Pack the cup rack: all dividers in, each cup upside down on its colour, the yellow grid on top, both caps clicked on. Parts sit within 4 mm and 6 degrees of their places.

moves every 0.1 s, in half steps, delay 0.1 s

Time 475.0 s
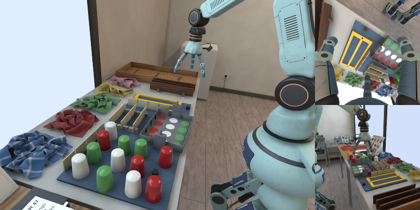C527 R553566485500600500474500404142t500418647i571541647m429541647e602466425

hold
B501502500
B502507500
B505514500
B507520500
B509525500
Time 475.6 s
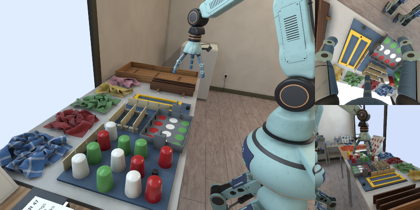C527 R550566481500600499474500404142t500418647i571541647m429541647e599466420

B510529500
B511532500
B512534500
B512534500
B511532500
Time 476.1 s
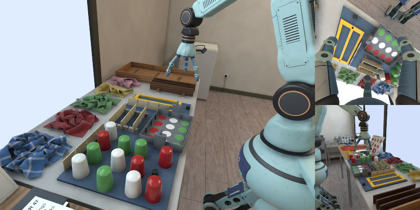C527 R539566465500600500474500404142t500418647i571541647m429541647e588466405

B510528500
B508523500
B506518500
B504512500
B502505500
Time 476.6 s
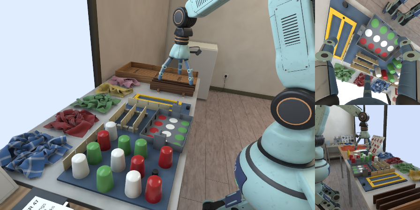C527 R532566454500600500474500404142t500418647i571541647m429541647e581466395

hold
hold
hold
hold
R492510506t500503500i497498500m503498500
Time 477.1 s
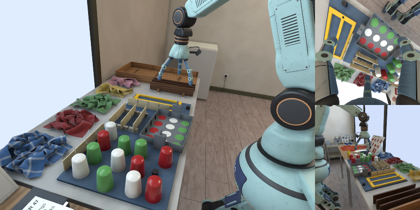C527 R532566455500600500474500404142t500418647i571541647m429541647e581466395

R483522515t500512500i490494500m510494500
R469538527i490494500m510494500
R456552537t500510499i491495499m509495499
R448564544t500506500i491495500m509495500
R446568545t500505500i490495500m510495500
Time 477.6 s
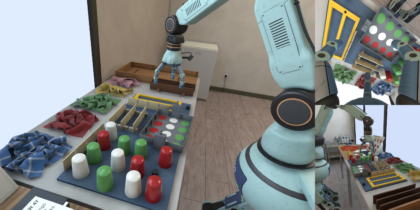C527 R523578463501600499473499404116t500433647i557533647m443533647e572474405

R444568545t500505500i490494500m510494500
R444568545501498502500t500507500i490494500m510494500
R445570547t500508500i490494500m510494500
R447568546t500508500i490494500m510494500
R450566543t500508500i490494500m510494500
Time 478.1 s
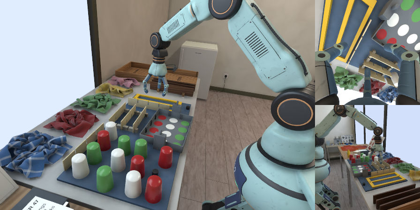C527 R508597475501600499474499403086t500444647i541524647m459524647e558492419

R455564536t500509500i490494500m510494500
R468548525t500509500i489494500m511494500
R481530516t500511500i489494500m511494500
R492514506t500512500i489494500m511494500
R498504501t500512500i489494500m511494500
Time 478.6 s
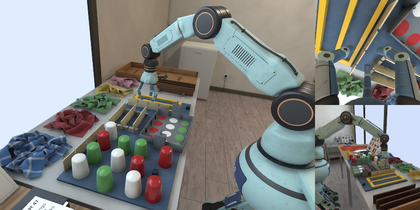C527 R500608481500600499474499403051t500459647i526515647m474515647e552505425

Rt500512500i490494500m510494500
Rt500513500i495497500m505497500
Rt500513500i496498500m504498500
Rt500504499i494496498m506496498
Rt500512494i482490490m518490490
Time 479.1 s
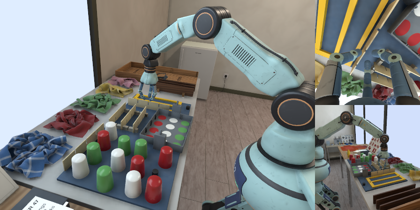C527 R500608481500600500474500403023t500478647i516509647m484509647e552505425

R500502500t500505499i495497498m505497498
R501512502t500510497i492495495m508495495
R502518504t500498503i509506504m491506504
R501514502i509505504
R500506500m492505504
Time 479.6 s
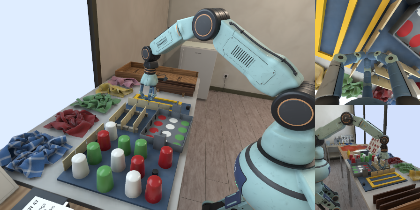C527 R500611482500600500474500403014t500483646i512507645m488507645e552506426

R502514499
R500524500t500505501i497498501m503498501
R500522500t500505500i496498500
R500512500t500506500i495498500m504497500
R500504500t500506500i495497500m505497500
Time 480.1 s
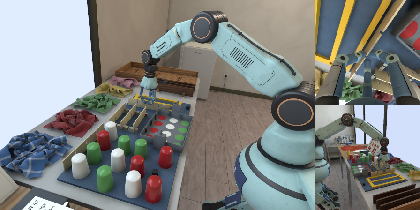C527 R501615482500600499474500403011t500487647i512507647m488507647e551509427

Rt500505500i495497500m505497500
Rt500500499i495497500m501499500
Ri494496499
Rt500508496i492495495m509495495
Rt500521489i478487483m523487483
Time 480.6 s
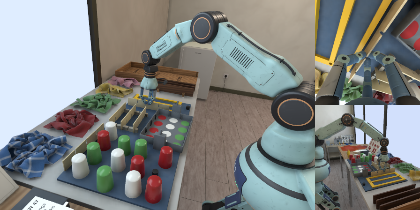C527 R501615482500600500474500403004t500488647i507505647m491505647e551509427

Rt500530480i469481469m533481470
Rt500532477i466478464m534479466
R500492500i467478465m533479467
R500484500t500530478m532479468
R500474500
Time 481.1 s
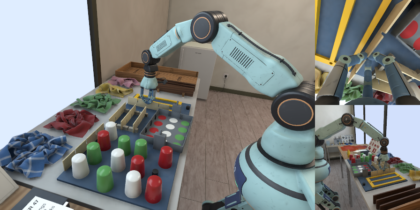C527 R500613482500600500474500403000t500492646i505505646m495505645e551508427

R502462499
R503442496500504500500
R506426490499510498500
R513424478499520498500
R522430467500530500500
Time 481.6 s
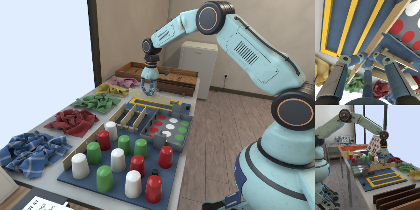C527 R502597479500600499467500406000t500492646i505505646m495505645e555498422

R525446461500534500500
R525464461499534498500i468477466
R523474462499536498500
R525480461500536500500
R527486460500536500500
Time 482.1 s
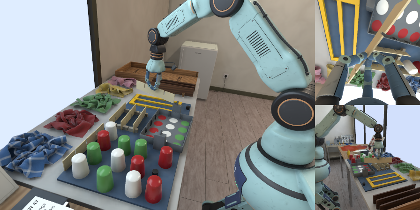C527 R509587468500600500437500422000t500492646i505505646m495505645e562484413

R525490461500536500500
R525492461499536498500
R525494461499536498500
R526498463498534501500
R526498463498534501500
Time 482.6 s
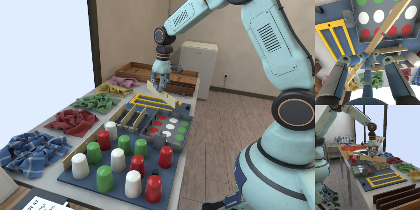C527 R516585458500600500414500448000t500492646i505505646m495505645e567476405

R525498461499536498500i469477466m531478468
R523500462499536498500
R525500461500536500500
R525498461500536500500
R525498461500536500500
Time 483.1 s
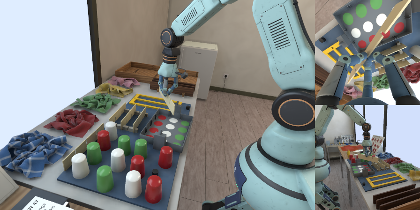C527 R524585447500600500402500481000t500492646i505505646m495505645e573471398

R525500461500534500500t501531477m531478469
R525500461499534498500
R525500461497536499500
R525500461498536501500
R526502463500534500500
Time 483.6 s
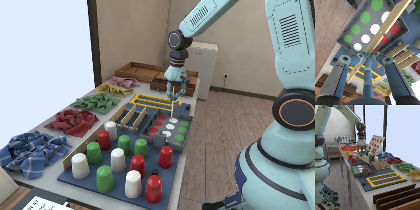C527 R531585436500600500401500514000t500492646i505505646m495505645e578466391

R522514467500530500500
R515534477500522500500
R511562486499514498500
R505580491499508498500
R502570495t501531477i469476467m530478470
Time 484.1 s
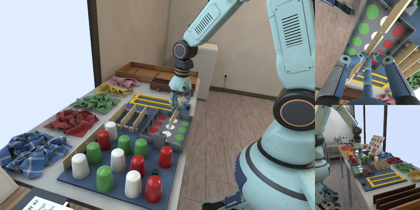C527 R535598430501600500406501533000t500492646i505505646m495505645e574468393

R501544497
R502520499
hold
hold
hold
hold
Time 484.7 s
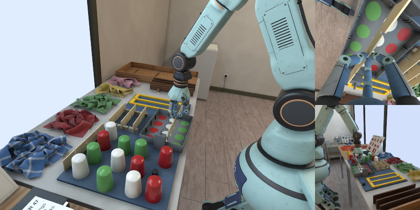C527 R535604430501600500406501533000t500492646i505505646m495504645e571471396

hold
R503504501501500502500t501531476i470476467
R503508501499498503500
R502510499
R502510499500498500500
R502510499
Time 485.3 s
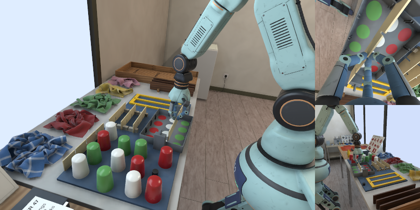C527 R535606430500600500405500532000t500492646i505505646m495504645e570471397

R500508500t501531476m529478471
R498504501
R496502500
R499500498
R505500497
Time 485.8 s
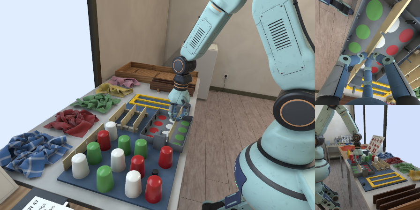C527 R535607430500600500405500531000t500492646i505504646m495504645e569472398

R506502499t501532476
R500504500
R498504501
R498502501t501532476m528478472
Rt501532476i470475468
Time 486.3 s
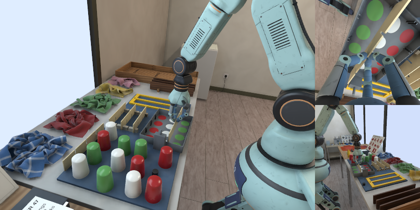C527 R535608430500600500405500532000t500492646i505504646m495504645e569472398

Rt501532476
Rt501532475
R500502500t501532475
R500506500t501532475
R500510500t501532475
R500512500t501532475i471475468
R500512500t501532475
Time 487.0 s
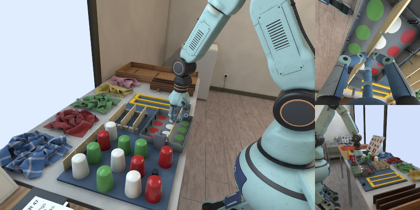C527 R535610430500600500405500532000t500492646i505504646m495504645e568473399

R500510500t501532475
R500510500t501532475m527478473
R500510500t501532475
R500512500t501532475
R502512499t501532475
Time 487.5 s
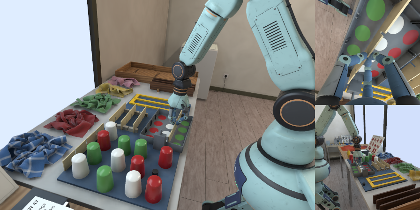C527 R535613430500600500405500532000t500492646i505504646m495504645e566475400

R502510499t501532475
R500506500t501531476i471477469m527480474
Rt501516490i485488488m514489490
Rt500499500i500500501m500499500
Rt500498500i502501500m498501500
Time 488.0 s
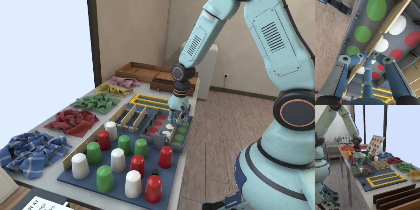C527 R535615430500600500405500532001t500490646i506505646m494505646e565476401

Rt500497500i503502500m497502500
Rt500495500i506503500m495502500
Rt500494500i507502500m494502501
Rt500496500
Rt500499500
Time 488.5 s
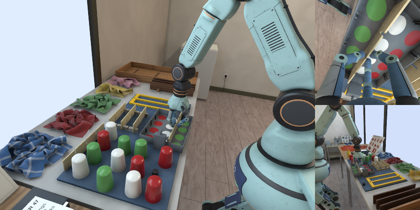C527 R535615430500600500405500532015t500483646i513508646m488508646e565476401

R500490500t500498500i503501500m497502500
R500476500m497501500
R491462495
R478454491
R454454483
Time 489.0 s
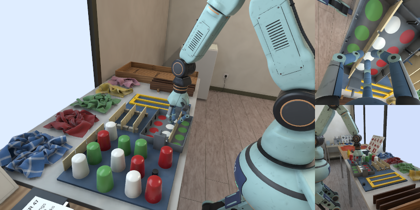C527 R533607429500600500405500531021t500481646i516509646m484509647e569472397

R425462470
R405474462
R400486460
R400494460
R399498458
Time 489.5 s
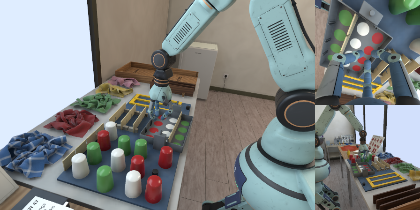C527 R509601419500600500405500532021t500481646i516509646m484509647e561475392

R399500458499498503500
R400500460
R398500461
R397500459500500500500
R400500460
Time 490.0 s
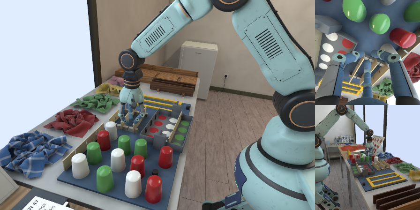C527 R480600408501600500405501531021t500481646i516509646m484509647e547486388

R402502459
R402504459499498503500
R400508460
R404518463
R411528464
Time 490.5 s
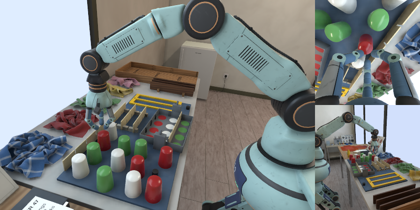C527 R453602397501600500405501530021t500481646i516509646m484509647e531505384

R433534473
R462534487
R485522496
R496508500
R500502500500500500500
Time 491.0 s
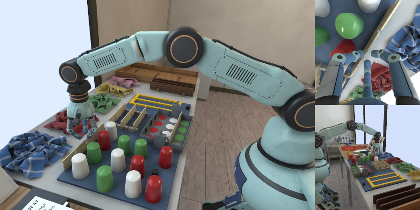C527 R443609393500600500405500530021t500481646i516509646m484509647e525519382

hold
R500500500
R498504501
R499512503
R499520503
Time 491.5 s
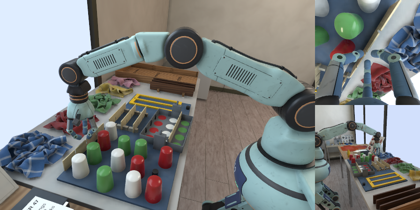C527 R443611393501600500405501530021t500481646i516509646m484509647e524520382

R499524503t500501500i499500500m501500500
R500520500t500504500i496498500m504498500
R500512500t500504500
R500506500t500504500i496498500m504497500
Rt500504500i496498500m504497500
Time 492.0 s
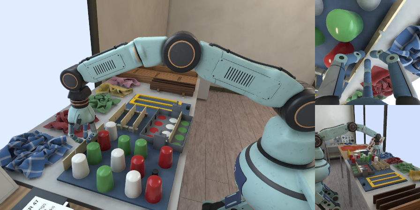C527 R443615393500600500405501530013t500485646i512507646m488507647e524523383

Rt500504500i496498500m504497500
Rt500504500i496497500m505498500
Rt500499500i496497500m505497500
Rt500499500i495497500m506497499
Rt500508496i491495494m509494494
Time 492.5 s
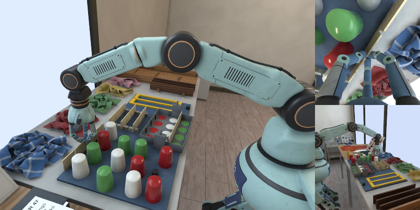C527 R443615393500600500405501530005t500487647i508504647m493504648e524523383

Rt500521489i478487482m523487482
R500496500t500530480i468481468m533481467
R500488500t500530478i467481465m534480464
R500478500t500530479
R500468500t500529479i467480466
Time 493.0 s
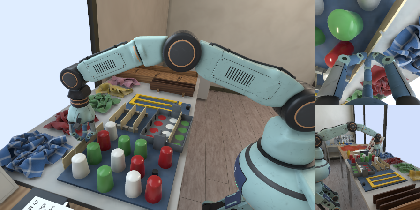C527 R443612394500600500405500530000t500491645i505504645m495504646e524521383

R503452501
R509436505
R527432514
R548438525
R567456536
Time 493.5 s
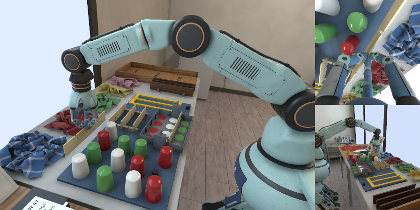C527 R449597396500600500405500530000t500491645i505504645m495504646e530507384

R580480545
R589492550
R589498550499502498500
R588500548
R589500550502502499500
